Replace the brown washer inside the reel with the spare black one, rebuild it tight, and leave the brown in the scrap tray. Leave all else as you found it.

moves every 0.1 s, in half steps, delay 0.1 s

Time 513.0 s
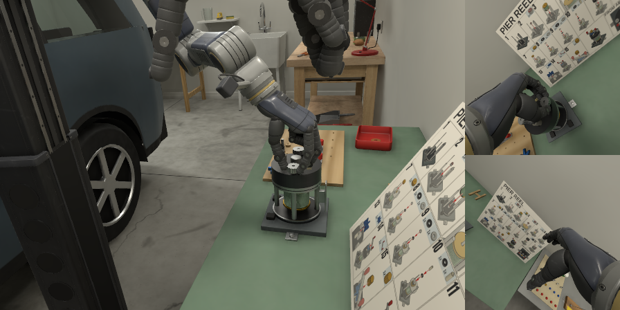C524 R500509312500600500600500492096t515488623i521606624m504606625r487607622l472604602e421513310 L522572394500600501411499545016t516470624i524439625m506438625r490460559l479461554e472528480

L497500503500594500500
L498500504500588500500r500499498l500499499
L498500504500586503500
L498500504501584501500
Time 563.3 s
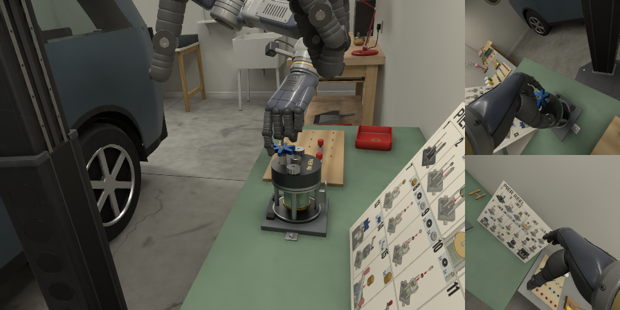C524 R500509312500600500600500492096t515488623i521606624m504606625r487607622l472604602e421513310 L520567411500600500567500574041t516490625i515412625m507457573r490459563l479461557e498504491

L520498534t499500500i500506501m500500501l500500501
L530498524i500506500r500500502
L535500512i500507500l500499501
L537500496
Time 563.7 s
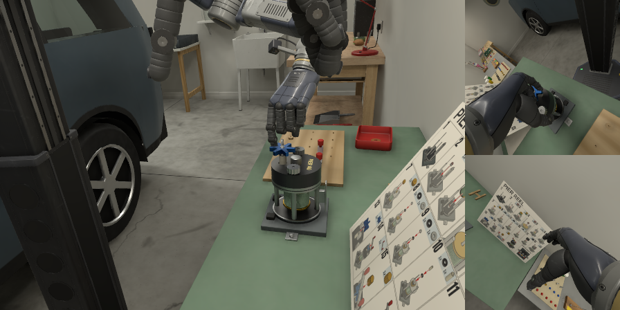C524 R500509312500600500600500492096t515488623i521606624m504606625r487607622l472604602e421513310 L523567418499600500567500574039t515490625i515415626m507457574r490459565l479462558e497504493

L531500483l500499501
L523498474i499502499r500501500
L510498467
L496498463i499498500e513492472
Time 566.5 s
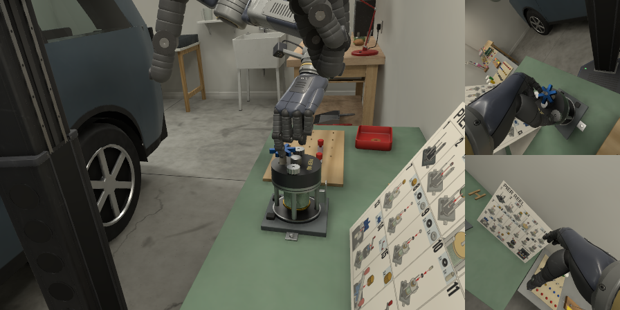C524 R500509312500600500600500492096t515488623i521606624m504606625r487607622l472604602e421513310 L523567407500600500567500574038t515489625i514417625m507457574r490460566l478461560e500503486

L484500539
L498500540i501500501
L512500537i502502501
L523500531i502504501
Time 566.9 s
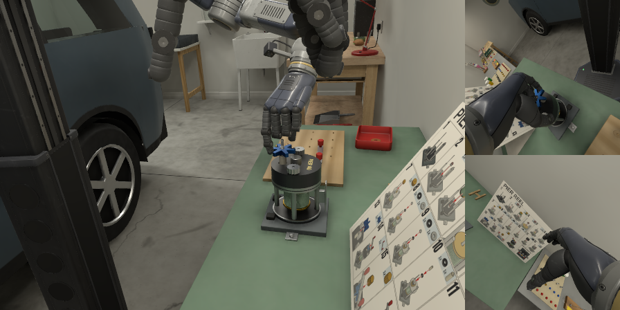C524 R500509312500600500600500492096t515488623i521606624m504606625r487607622l472604602e421513310 L520568414500600500567500574040t515490625i514412625m507457574r490460566l479461560e496505493

L533498519i501506500
L536498507i500507500
L536498492i499507500
L529500479i499506500
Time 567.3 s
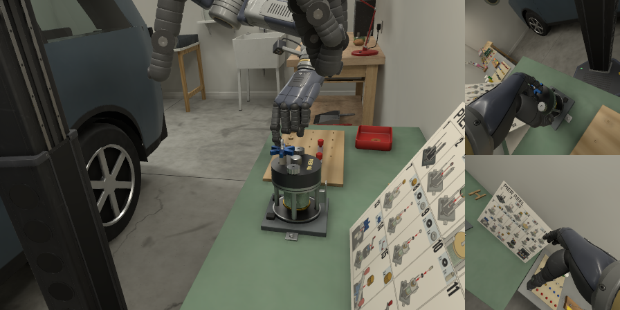C524 R500509312500600500600500492096t515488623i521606624m504606625r487607622l472604602e421513310 L526568418500600500568500574039t515490625i516414626m507457574r490460566l478461560e498503492

L520500468
L507498464e517488468
L492498464i499498500
L480498469i498496500
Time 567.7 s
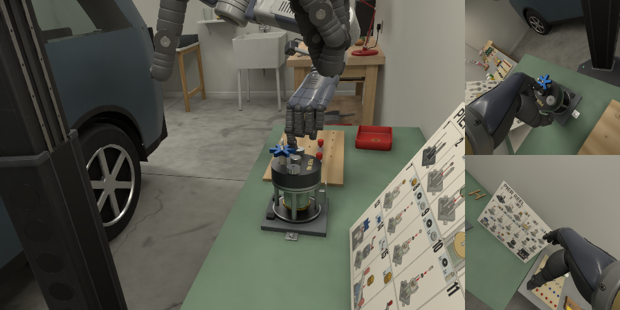C524 R501509312500600500600500492096t515488623i521606624m504606625r487607622l472604602e421513310 L531568412500600500568500574035t515490625i516422626m507457574r490460566l479461560e501501485

L469500477i498495500
L462500488i499494500
L460500504i500494500
L463500509i501495500
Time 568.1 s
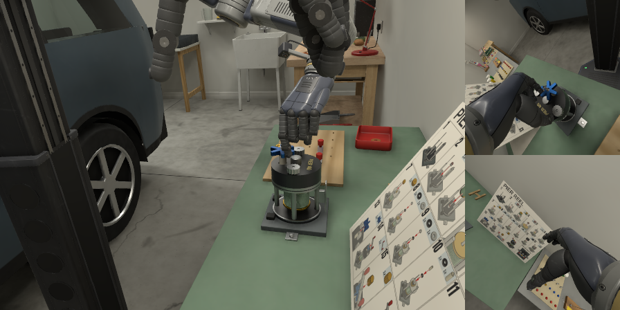C524 R500509312500600500600500492096t515488623i521606624m504606625r487607622l472604602e421513310 L525568407500600500567500574036t515489625i514420625m507457574r490460566l479461560e501502484

L467500500i501495500
L476498489500490500500
L489498491500458500500i501500500e480512532
L497500500500428500500i500502500e462520556
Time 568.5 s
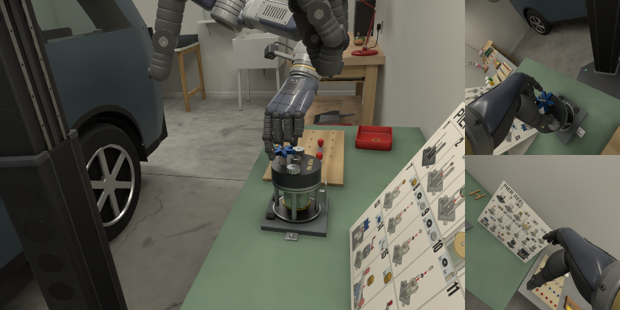C524 R500509312500600500600500492096t515488623i521606624m504606625r487607622l472604602e421513310 L519568406500600500565500576039t515489625i515414625m507457574r490460566l479461560e498505487

L498500504500416500500i500503500
L497498506500414500500
L497498503500414500500
L497498500500414500500
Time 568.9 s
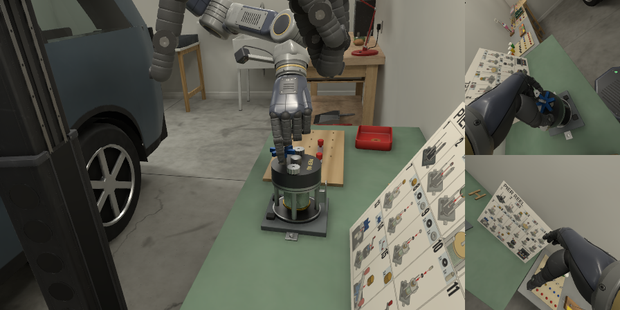C524 R500509312500600500600500492096t515488623i521606624m504606625r487607622l472604602e421513310 L519568406500600501512499599038t515490625i515416625m507457574r490460566l479461560e488510499

L497500500500414500500
L500498500499424499500
L500498500499456499500
hold
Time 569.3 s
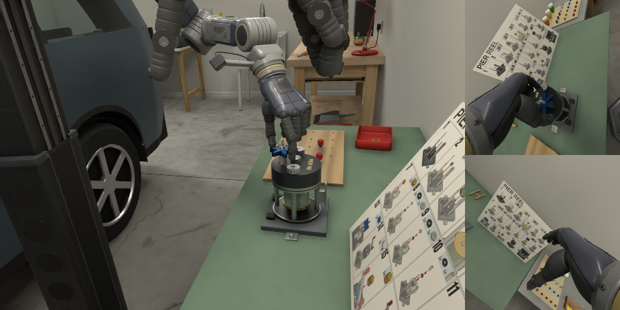C524 R500509312500600500600500492096t515488623i521606624m504606625r487607622l472604602e421513310 L518568406500600500453500588038t515490625i515417625m507457574r490460566l479461560e474520500

L501500504503498500500
hold
L497500503500500500500
L497500503
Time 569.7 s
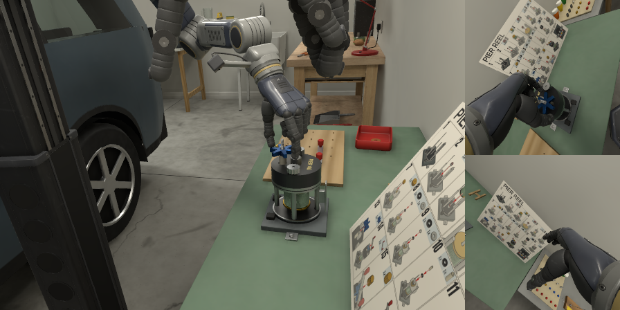C524 R500509312500600500600500492096t515488623i521606624m504606625r487607622l472604602e421513310 L519568406500600500447500585038t515490625i515417625m507457574r490460566l479461560e473521499

hold
Lt500496500i500505500
L497502503
L499504501i500505500
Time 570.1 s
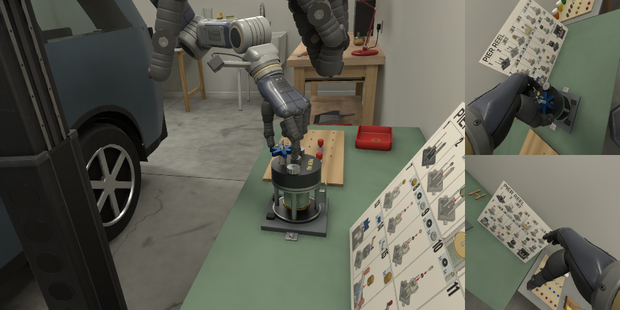C524 R500509312500600500600500492096t515488623i521606624m504606625r487607622l472604602e421513310 L519568406500600500447500585035t515488625i515419625m507457574r490460566l479461560e473521499

Lt500496500i500505500
Li500505500
L497500503t500496500i500505500
Lt500496500i500505500
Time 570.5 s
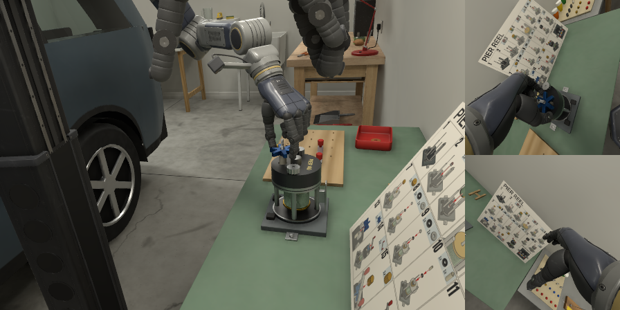C524 R500509312500600500600500492096t515488623i521606624m504606625r487607622l472604602e421513310 L519568406500600500447500585029t515484625i515425626m507457574r490460566l479461560e473522499

Lt500495500i500505500
L499498501500512500500t500495500i500506500
L497500503500546500500t500495500i500506500
L498502504500576500500t500495500i500501500
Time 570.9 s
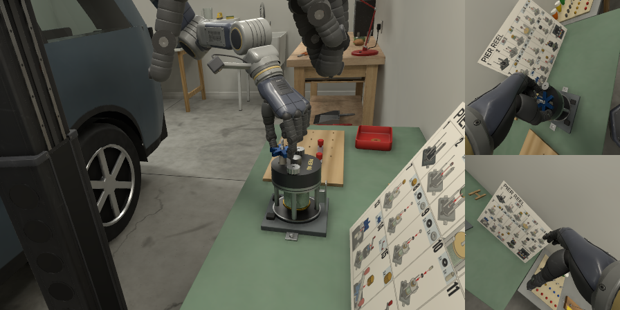C524 R500509312500600500600500492096t515488623i521606624m504606625r487607622l472604602e421513310 L519568406500600500450500587021t515479625i515429626m507457574r490460566l479461560e474521499

L498500504500588500500t500495500
L500498503500590500500t500499499i501503499
L499496501497580500500t500490498i502515497m500500499r500500499l500500499
L497496500497566500500t501480494i504525493m500500497r500500497l501500497
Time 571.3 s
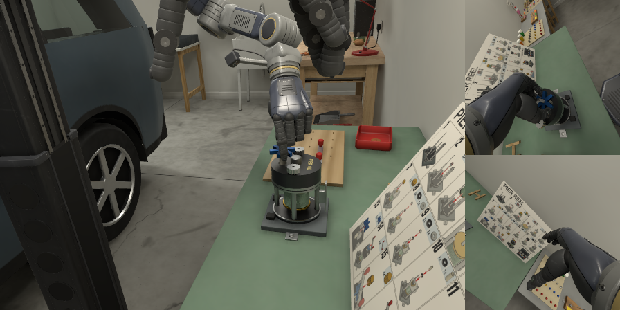C524 R501509312500600500600500492096t515488623i521606624m504606625r487607622l472604602e421513310 L519569406500600501509499600017t516475625i515430626m507457574r490460566l479461560e489508500

L497496500500560500500t502473490i505529489
L496498501500560500500t500476492i504525491m500500497r500500497l501499497
L493498504499562501500t500475491i501526489m500500497r500500497l501500498
L491498505500562500500t502475491i497526489m500500497r500500497l500500498
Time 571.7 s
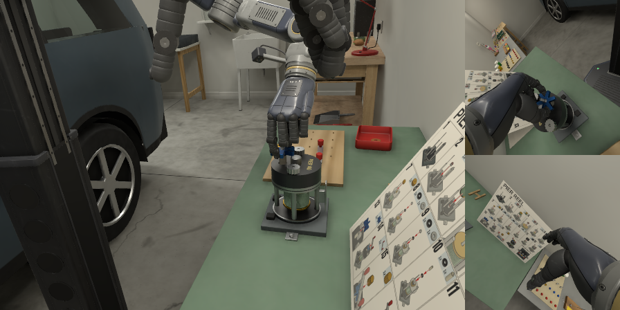C524 R501509312500600500600500492096t515488623i521606624m504606625r487607622l472604602e421513310 L519569406500600500558500581011t516472624i520436625m507457571r490460563l479460556e499504488

L496498504500562500500t502473490m500500497r500500497l500500498e535472441
L493498507503558500500i501527488m500500497r500500497l500500498
L488498514503540500500
L498496504497480500500t491473491i500526489m500500497r500499498l500499498
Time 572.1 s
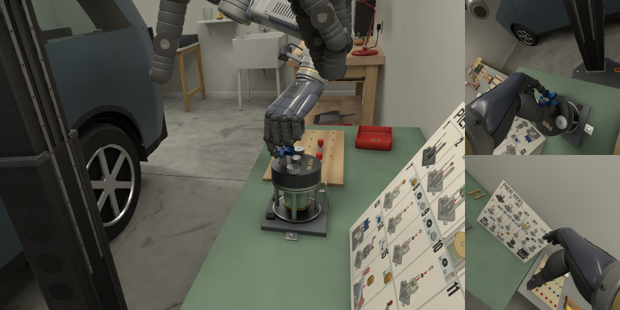C524 R501509311500600500600500492096t515488623i521606624m504606625r487607622l472604602e421513310 L520569404500600499584500555011t528472624i520436625m507457567r490460560l479460554e504500479

Li505527489m500500497
L501496499
Lt497472490i504529488m500499498r499499499l500499499
hold
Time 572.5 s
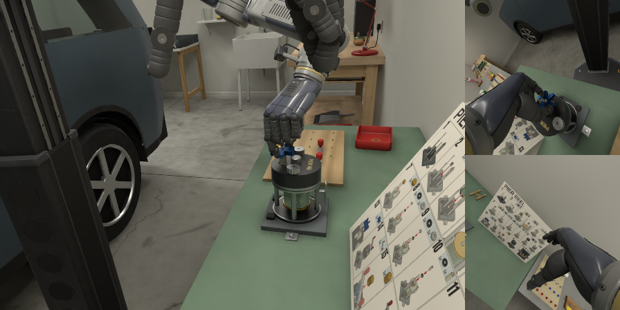C524 R500508313500600500600500492096t515488623i521606624m504606625r487607622l472604602e421513310 L519569405500600498578501562010t522471624i516436625m507457564r491460558l479459552e502502482

Lt498485496i502515495
Lt499500500i499499500m500501501r501501501l500501501
Lt499501500i499498500
Lt498502500i499497500
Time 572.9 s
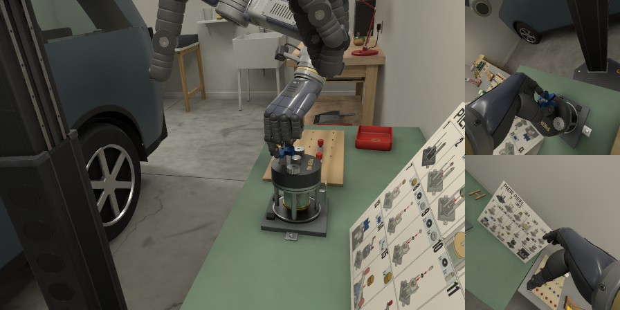C524 R500509312500600500600500492096t515488623i521606624m504606625r487607622l472604602e421513310 L519569405500600499579501562012t524473624i517436626m507456563r490459557l478459552e502502481

L500494500t499502500i500496500
L500484500t498502500
L500470500t498501499
L499458501t497500499e509480510
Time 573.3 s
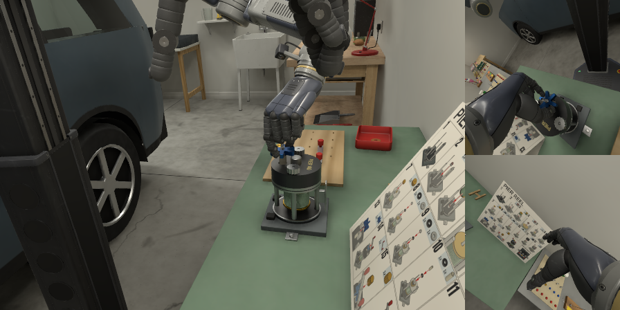C524 R500509312500600500600500492096t515488623i521606624m504606625r487607622l472604602e421513310 L520567405500600498579501562018t524477625i516431626m507457564r491460558l478460552e502501482

L498458504t497500500m500500502r500500501l501500501
L497470503t495500501i499500500m500500506r499500502l501502503
L497484503t495500501m500500506r499499505l501501505
L498494504t496499500m500500506r499500504l500501504
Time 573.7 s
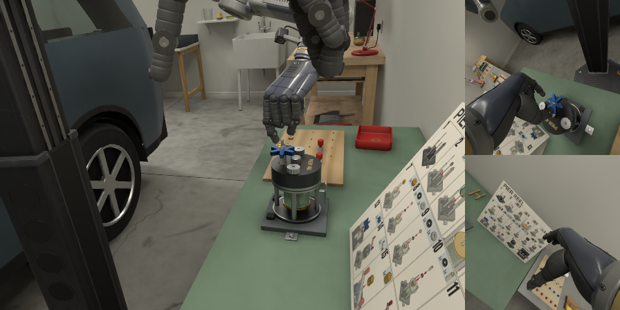C524 R500509312500600500600500492096t515488623i521606624m504606625r487607622l472604602e421513310 L520559404500600498579501562018t520477624i516431626m507457566r491460559l479460554e504498484

Lm499500505r500501503l500500503
Lt498500500m500500502r500500502l500500502
Lm500500502r500500502
Lt499501500i500498500m500500502
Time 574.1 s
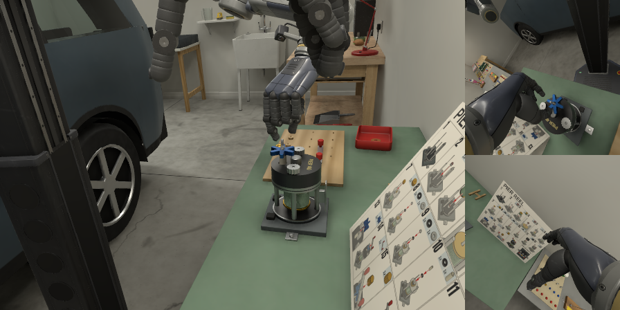C524 R500509312500600500600500492096t515488623i521606624m504606625r487607622l472604602e421513310 L520559405500600498578501562017t516476624i516431626m506457573r490460564l479461558e504498484

Lt499508501i501489501m499499512
Lt500521501i503477501m498485535
Lt500530499i507470499m499463547r500500501l500500501
Lt500528498i504477498m499442538
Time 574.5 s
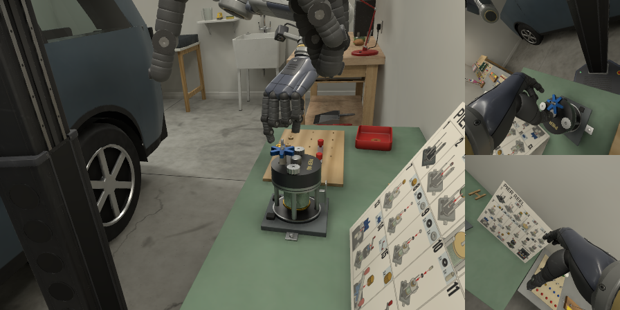C524 R500509312500600500600500492096t515488623i521606624m504606625r487607622l472604602e421513310 L520559405500600498578501562042t515490626i517414627m505452598r490460565l479461559e504498484

Li505486497m502455516
Lm502471502
hold
Li501497499m500494500
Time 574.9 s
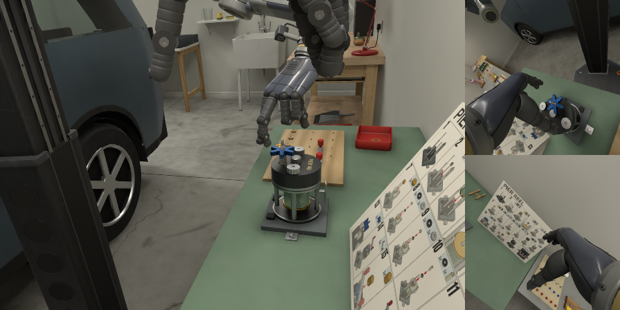C524 R500509312500600500600500492096t515488623i521606624m504606625r487607622l472604602e421513310 L520559405500600498578501562096t515512623i523398625m506397625r490460566l478461560e504498484

hold
hold
L498488504500496500500t500488501i500507500m500509500
L499480511500488500500t500484501i500512500m500512500
L503476530499480499500t500486501i500511500m500512500
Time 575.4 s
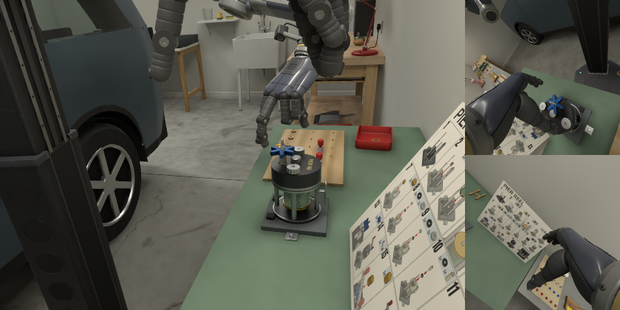C524 R500509312500600500600500492096t515488623i521606624m504606625r487607622l472604602e421513310 L520558405500600498578501563096t515509624i523398625m506396625r490460566l478461560e504498484

L505478550500472500500t500488500i500511500m500512500
L508486563500466500500t500487500i500512500m500512500e470502571
L509496567500464500500t500487500i500512500m500512500
L511502566500464500500t500489500i500511500m500512500
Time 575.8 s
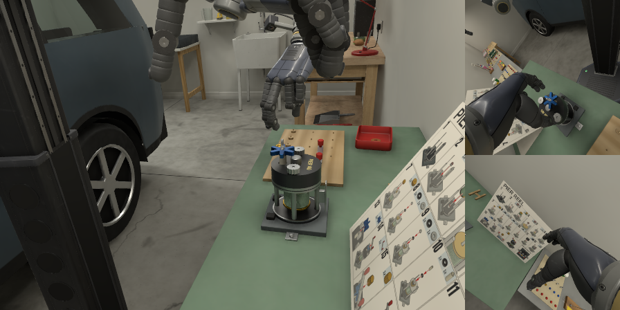C524 R500509312500600500600500492096t515488623i521606624m504606625r487607622l472604602e421513310 L521554414501600498564501577063t515491625i523414626m506412625r490460566l478461560e499498497

L511506563499464501500t500491500i500512500m500512500
L513508559499464501500t500491500i500510500m500512500
L514510557500464500500t501495499i500503499m500503499l500500499e454508544
L516512556500464500500t501500500i500503500m500503500l501500500e456506540
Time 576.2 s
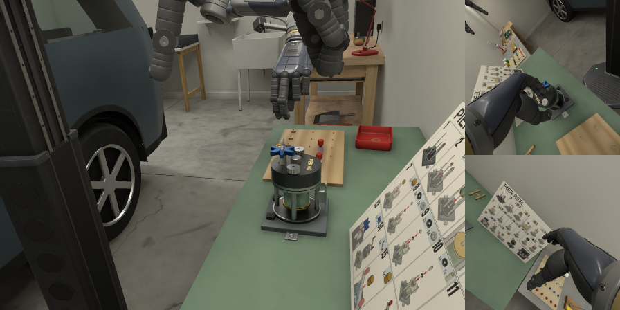C524 R500509312500600500600500492096t515488623i521606624m504606625r487607622l472604602e421513310 L524555427501600498540502592035t515478625i523429626m506427625r490460566l478461560e488502509

L514514555500464500500t500497499i500503499m500503499e453510534
L516516553500464500500t501486497i499508499m500509498r500499498l500500498e453512529
L517514552500464500500t500498500i500501500m500501500r500499500l499500500
L519516550500464500500t501491498i500505499m500504499r500500499l500500499
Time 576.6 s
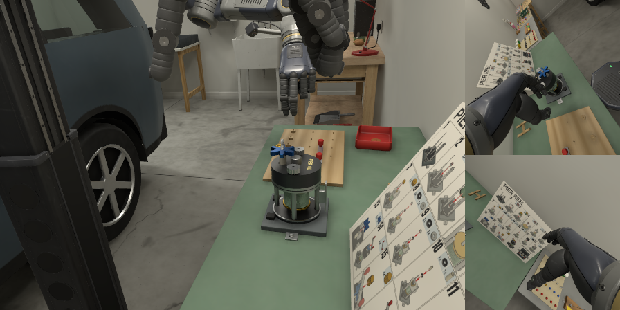C524 R500509312500600500600500492096t515488623i521606624m504606625r487607622l472604602e421513310 L528558439501600498513502599024t515472623i523434625m506433624r490460566l479461559e478504517

L520516549500464500500t499507502i501496501m500497502r500500501l501500501
L522518548500462500500m500498501l501500501
L522518548500462500500
L523520546500464500500i500499500e471506510
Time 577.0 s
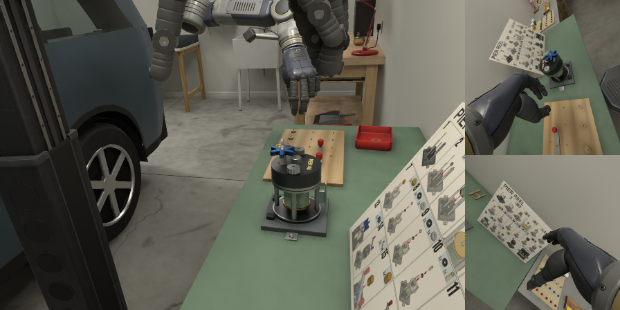C524 R500509312500600500600500492096t515488623i521606624m504606625r487607622l472604602e421513310 L533562450501600498485502599025t515472624i524433625m506433625r490460566l479461559e469507521

L525520545500464500500
L526520547500464500500
L526522544499464499500
L528524542499464499500
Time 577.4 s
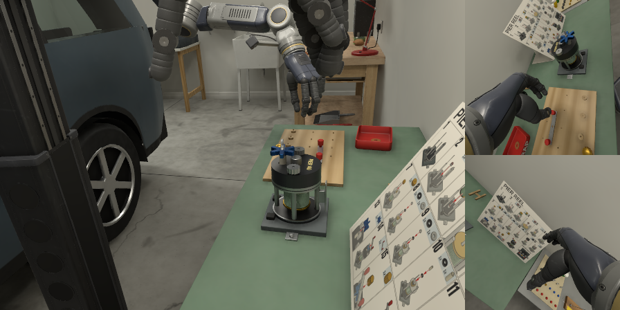C524 R500509313500600500600500492096t515488623i521606624m504606625r487607622l472604602e421513310 L539566460501600498459502591028t515475625i524432625m506432625r490460566l479461560e462509522

L528524542501464499500
L528524542501464499500
L528528542500464500500e493508495
L529530541500462500500e496508493
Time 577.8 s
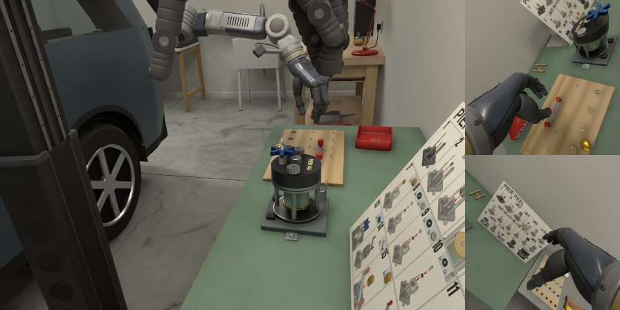C524 R500509313500600500600500492096t515488623i521606624m504606625r487607622l472604602e421513310 L545572469502600499436503576028t515475625i524432625m506432625r490460566l479461560e458512521

L529532538500464500500e498512489
L528536537499464499500e499516484
L528542537500464497500e502516482
L524546532501464499500
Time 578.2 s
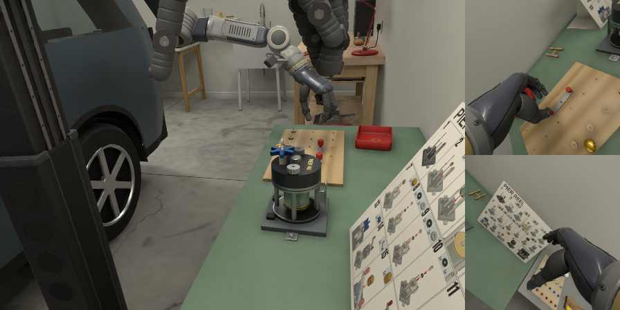C524 R500509313500600500600500492096t515488623i521606624m504606625r487607622l472604602e421513310 L552580478502600498417503555028t515475625i524432625m506432625r490460566l479461560e458514519

L520548528500468500500
L512544519499474499500
L505536509501480499500
L501524504501488499500
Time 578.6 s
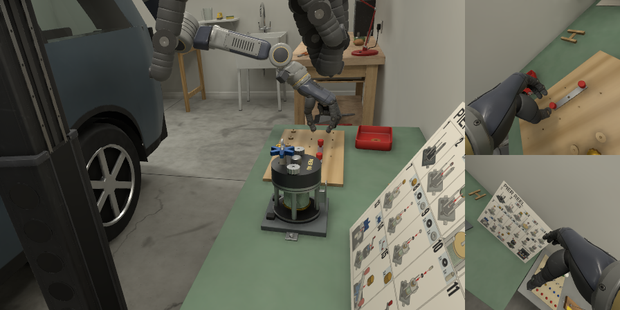C524 R500509313500600500600500492096t515488623i521606624m504606625r487607622l472604602e421513310 L557590484503600499406503534028t515475625i524432625m506432625r490460566l479461560e459518513

L499512501
L499504501
hold
hold
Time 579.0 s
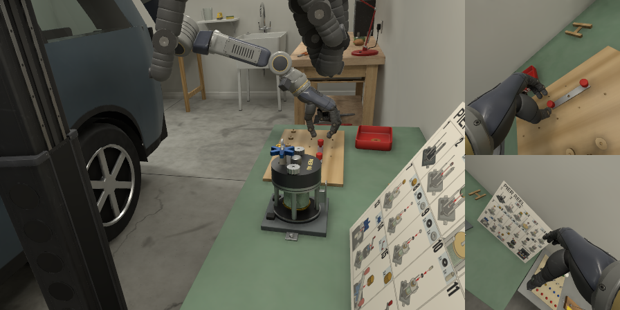C524 R500509312500600500600500492096t515488623i521606624m504606625r487607622l472604602e421513310 L557594484503600499404503529028t515475625i524432625m506432625r490460566l479461560e459520511

hold
L496500498500498500500
L492506497500494500500
L493516498
L496524498
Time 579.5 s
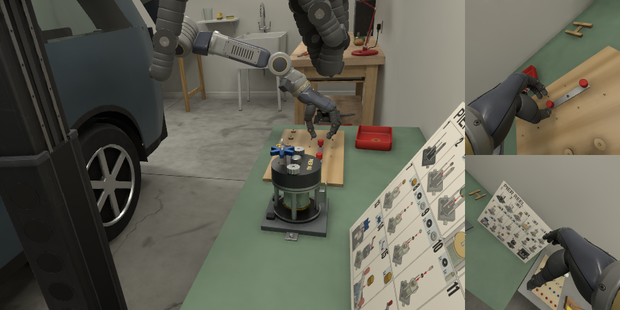C524 R500509313500600500600500492096t515488623i521606624m504606625r487607622l472604602e421513310 L557594484503600499404503527028t515475625i524432625m506432625r490460566l479461560e458521510

L499526499
L499522501
hold
L499502501
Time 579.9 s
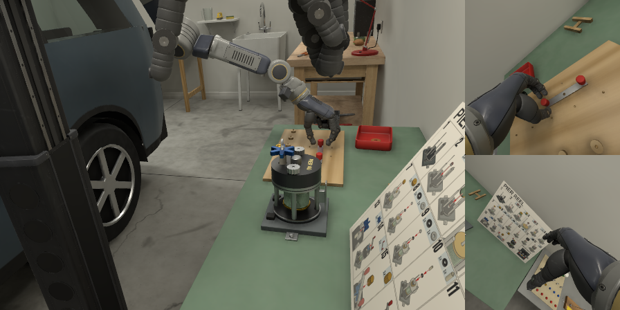C524 R500509312500600500600500492096t515488623i521606624m504606625r487607622l472604602e421513310 L557600483503600499404503527028t515475625i524432625m506432625r490460566l479461560e459522509

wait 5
L499500499
hold
hold
L497498500
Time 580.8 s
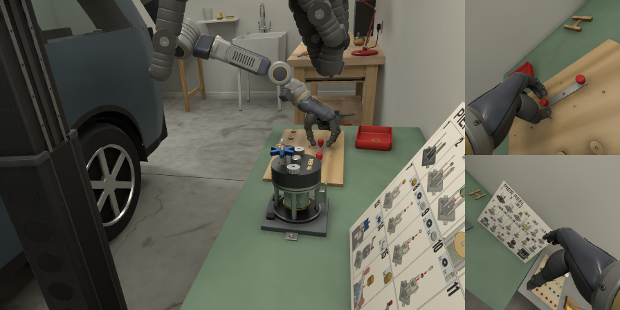C524 R500509312500600500600500492096t515488623i521606624m504606625r487607622l472604602e421513310 L557600483503600499404503527028t515475625i524432625m506432625r490460566l479461560e460522509

hold
Lt500494500i500504500m500505500
hold
Lt500494500i500504500m500505500
Lt500495500i500504500m500505500
Lt500495500i500504500m500505500
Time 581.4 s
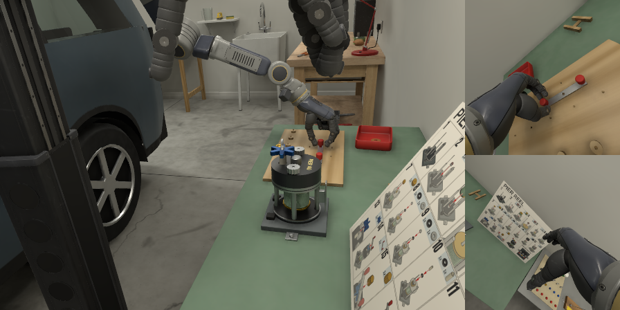C524 R500509313500600500600500492096t515488623i521606624m504606625r487607622l472604602e421513310 L557600483503600499404503527018t515469625i524436625m506436625r490460566l479461560e460522509

Lt500495500i500504500m500505500
Lt500499500i500505500m500501500
Li500505500
Lt500500499i500505500
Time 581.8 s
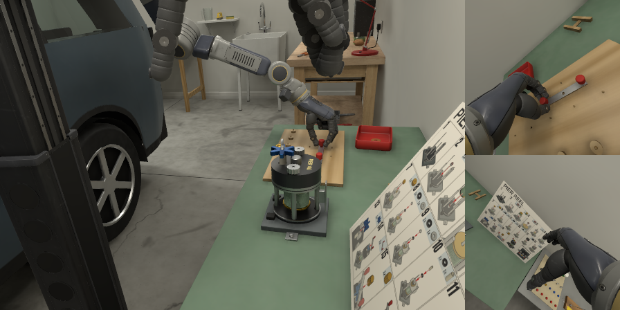C524 R500509312500600500600500492096t515488623i521606624m504606625r487607622l472604602e421513310 L557600483503600499404503527011t515466625i524440625m506440626r490460566l479461560e460522509

Lt501490497i499502499m500505498l500500499
Lt501484495i499503498m500507497r500500497l500500497
Lt502483495i499503498m500508497
Lt501485496i499505498r500500497
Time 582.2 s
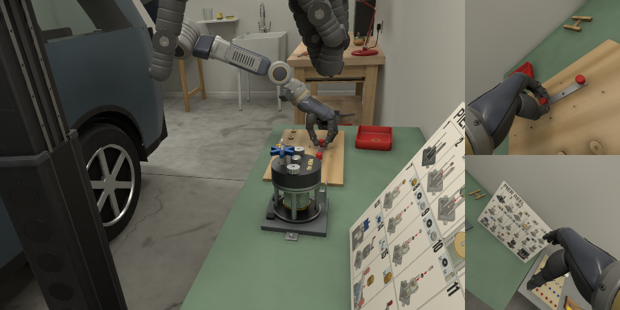C524 R500509313500600500600500492096t515488623i521606624m504606625r487607622l472604602e421513310 L557600483503600499404503527009t515465624i524442625m506440626r490460565l479461559e460522509

Lr500500497l501499497
Li498506497m499509496
Lt501486495i498506498r500500497
Lt501485495r500500497l500500498
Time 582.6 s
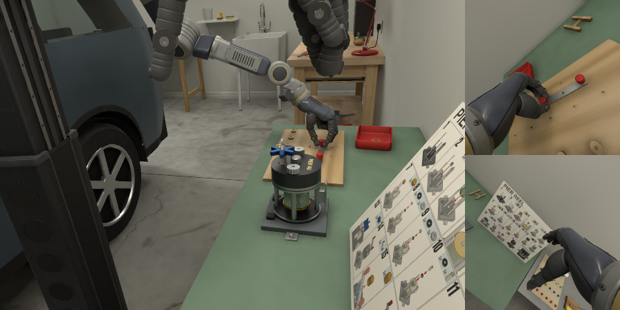C524 R500509313500600500600500492096t515488623i521606624m504606625r487607622l472604602e421513310 L557600483503600499404503527008t515464625i524442625m506440626r490460561l479460555e460522509

L499494501i499507498l500500498
L499488501r500499497l500500498
L499478501t501484494l500499498
L497470500m500510496
